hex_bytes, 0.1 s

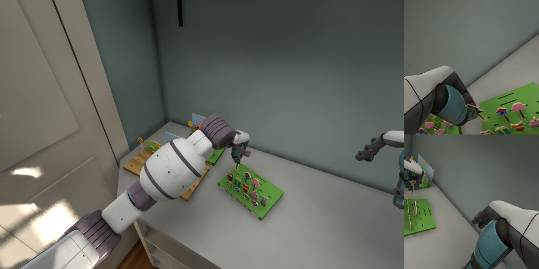R 444 362 305, 0 100 0, 13 0 99, 119, tips 21 -14 152, 30 130 154, 6 130 155. L 144 531 540, 7 99 10, -58 12 -81, 0, tips 21 -51 153, 25 -68 155, 9 -55 79. Base. Head 7 37. Camera 685, 0 61 79, 100 0 0

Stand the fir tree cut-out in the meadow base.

8008008008008008000008008008008008008008008008008267FF87B80180C81AFFF800800800800800800800800800800800800800800
